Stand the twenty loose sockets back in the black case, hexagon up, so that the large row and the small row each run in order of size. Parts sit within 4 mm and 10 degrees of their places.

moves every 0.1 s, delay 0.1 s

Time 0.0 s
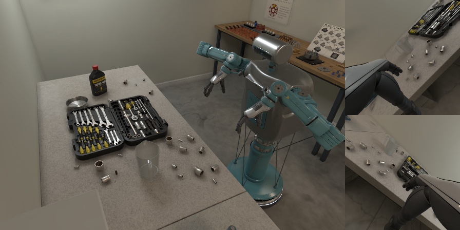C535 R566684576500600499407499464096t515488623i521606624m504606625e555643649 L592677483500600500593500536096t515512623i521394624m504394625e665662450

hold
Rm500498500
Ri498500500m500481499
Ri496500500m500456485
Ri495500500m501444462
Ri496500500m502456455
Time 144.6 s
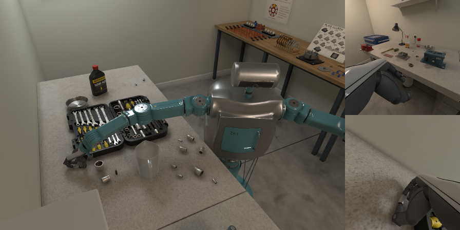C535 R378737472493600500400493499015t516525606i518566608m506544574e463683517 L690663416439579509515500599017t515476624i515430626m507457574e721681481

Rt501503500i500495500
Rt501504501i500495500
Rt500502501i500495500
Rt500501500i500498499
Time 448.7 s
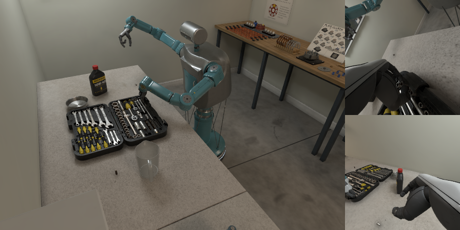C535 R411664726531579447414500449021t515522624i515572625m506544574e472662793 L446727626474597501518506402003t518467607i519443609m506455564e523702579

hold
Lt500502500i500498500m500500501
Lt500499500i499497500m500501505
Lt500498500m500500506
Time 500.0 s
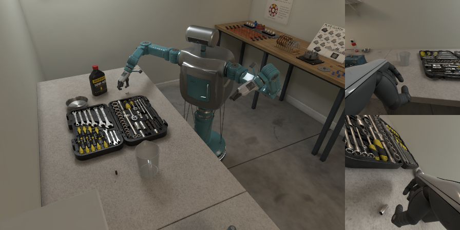C535 R407725658484599501445492417021t517522606i517572608m506543574e445677749 L580664531452579538563500577006t518468607i518439608m506456574e648676574

R486497492504484508500t500501500m500500501
R486497493504483508500m500500501
R485498492503483508500t500504500i500498500
R486498493502483508500t501504500
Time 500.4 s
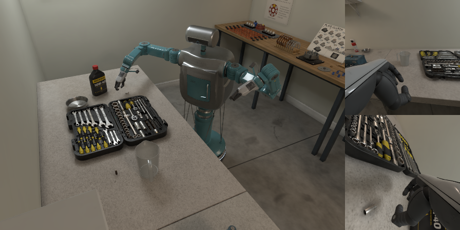C535 R400723655473596501467492406017t516523606i517567608m506543574e443677746 L580664531452579539563500577006t518468607i518439608m506456574e648676574

R488498494502484508500t501504500
R491497496502484509500t500501499i500497499m500500499
R496497498501483509500t500499500i500499500m499500500
R502498501500483509500t500499500m499500500
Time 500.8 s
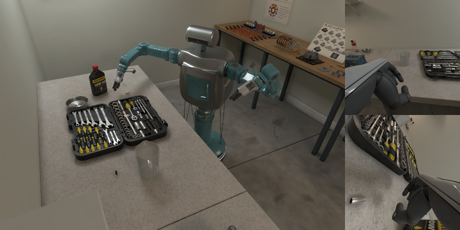C535 R396722653461592496492492401013t517526606i518565607m506543574e443677745 L580664531452579539563500577006t518468607i518439608m506456574e648676574

R508498504500483509500t500502500i500499500m500500498
R512498506500484509500t500502500i500501500m500500501
R515498507499484509500
R516498508499483508500e511502515
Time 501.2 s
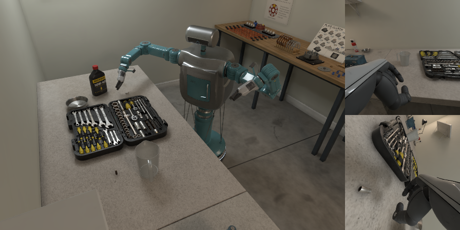C535 R400721655452586485516492402012t517528606i518566608m506543574e446677750 L580664531452579539563500577006t518468607i518439608m506456574e648676574

R516498508498483508500e512504515
R516498508498483508500
R516499508497483508500
R515498508497484508500
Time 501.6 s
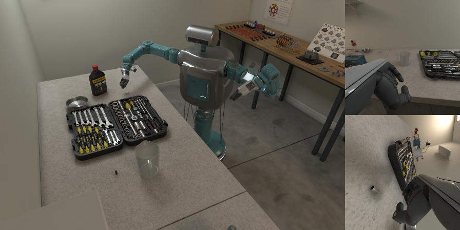C535 R407720658448580470541492409012t517528606i518566608m506543575e452678756 L580664531452579539563500577006t518468607i518439608m506456574e648676574

R514498508497485507500
R512499507497486506500
R510499506497488505500
R508499504497491504500
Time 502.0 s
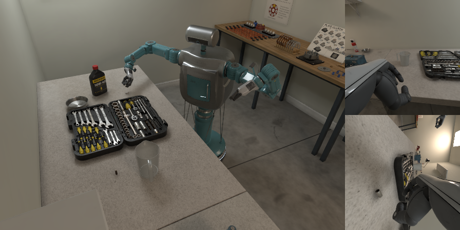C535 R412719660448573456558492419012t517528606i518566608m506543575e456680761 L580664531452579539563500577006t518468607i518439608m506456574e648676574

R506499503498493503500
R504499502499495502500
R502500501
R501500500500499500500
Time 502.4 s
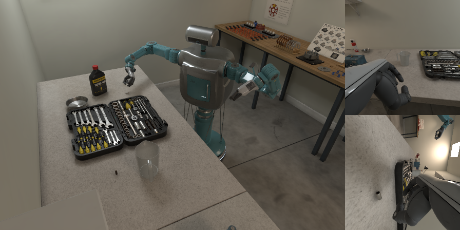C535 R414719661449571450564493424012t517528606i518566608m506543575e457681762 L580664531452579539563500577006t518468607i518439608m506456574e648676574

hold
hold
R499509500500501501500
R499518500500502501500
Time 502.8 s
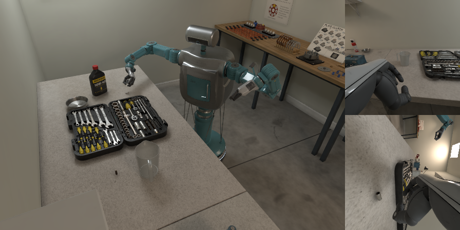C535 R414720661449570450564493424012t517528606i518566608m506543575e457681762 L580664531452579539563500577006t518468607i518439608m506456574e648676574

R499524500500502500500
R500526500
R500523500500501500500
R500518500
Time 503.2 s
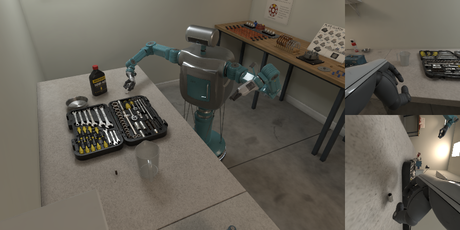C535 R414730661448570451563493423012t517528606i518566608m506543575e457682761 L580664531452579539563500577006t518468607i518439608m506456574e648676574

R500514500
R499511500
R499508500
R500506500
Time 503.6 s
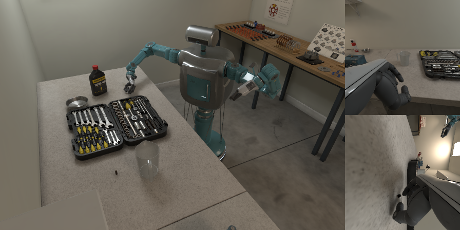C535 R414735661448570451563493422012t517528606i518566608m506543575e456683760 L580664531452579539563500577006t518468607i518439608m506456574e648676574

R500504500
R500504500
hold
hold
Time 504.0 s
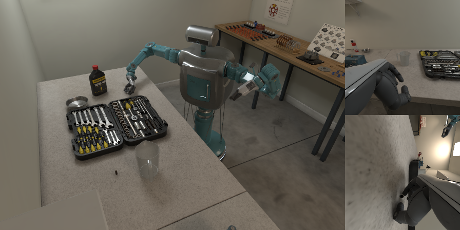C535 R414736661448570451563493422012t516528605i518566608m506543575e456683760 L580664531452579539563500577006t518468607i518439608m506456574e648676574

Rt502502501i500497500
Rt502504501i501495500
hold
Ri501495500
Ri500495500
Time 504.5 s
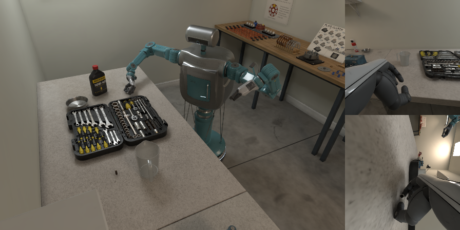C535 R413736661448570452563493422007t516530606i518562608m506543575e456683760 L580664531452579539563500577006t518468607i518439608m506456574e648676574

Rt502503500i500495500
Ri500495500
Rt501503500i500495500
Ri500497500
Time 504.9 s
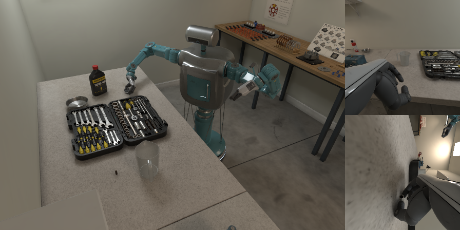C535 R414736661448570451563493423003t517533606i518558608m506543575e456683760 L580664531452579539563500577006t518468607i518439608m506456574e648676574

Rt501501500i500498499m500500499
Rt501501499m500500497
Rt501502499i501496498
Rm500500497
Rm500500497
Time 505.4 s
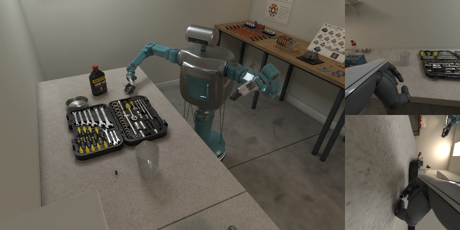C535 R414736660448570451563493423001t517534606i519557608m506543571e456683760 L580664531452579539563500577006t518468607i518439608m506456574e648676574

hold
Rm500500497
R500502501
R500500501
R501498501
R501495501
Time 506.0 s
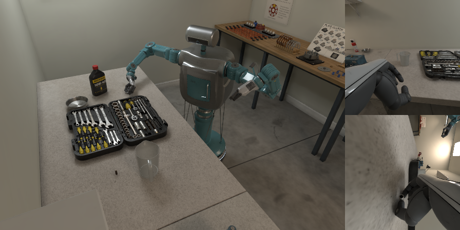C535 R414735661448570452563493422001t517534606i519557608m506543568e456683760 L580664531452579539563500577006t518468607i518439608m506456574e648676574

R501492501501501500500i500497499
R501489501501501499500
R503485502502501497500
R506481503503501496500
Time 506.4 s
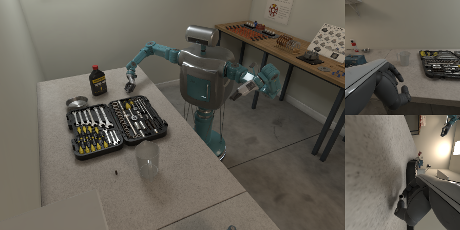C535 R414731661449572453562493422001t517534606i518557608m506543568e457681761 L580664531452579539563500577006t518468607i518439608m506456574e648676574

R511482506505502492500
R515487510508504488500
R518492513509505486500e505496504
R519497513510505485500
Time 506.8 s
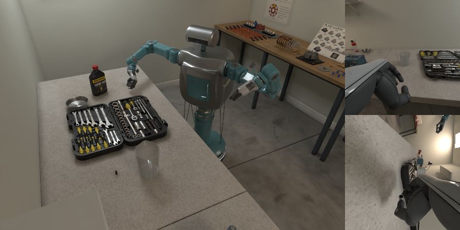C535 R421726666458583464557493418001t517534606i518557608m506543568e459678763 L580664531452579539563500577006t518468607i518439608m506456574e648676574

R519499512510505485500
R519500512509505484500
R519501513509505484500
R519501513509505484500
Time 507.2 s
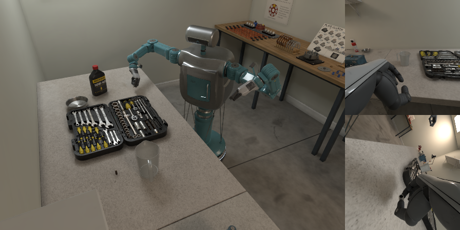C535 R429726672476595479548493413001t517534606i518557608m506543568e460676764 L580664531452579539563500577006t518468607i518439608m506456574e648676574

R517501513509505484500
R516501512508505484500
R511501510508504484500
R505501508508504483500
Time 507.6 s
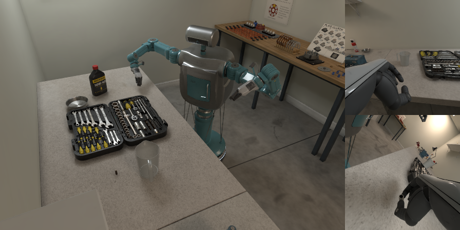C535 R436726678497600492540494409001t517534606i518557608m506543568e459675764 L580664531452579539563500577006t518468607i518439608m506456574e648676574

R498502506508504483500
R492502504507505483500
R488502502507505483500
R485502502507504483500
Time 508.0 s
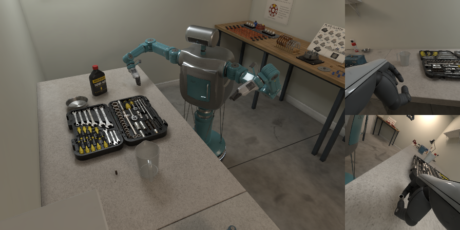C535 R435727680522598502533495406001t517534606i518557608m506543568e453675758 L580664531452579539563500577006t518468607i518439608m506456574e648676574

R484503502506504484500
R484503502506504484500
R485503502506504483500
R485503501506504483500
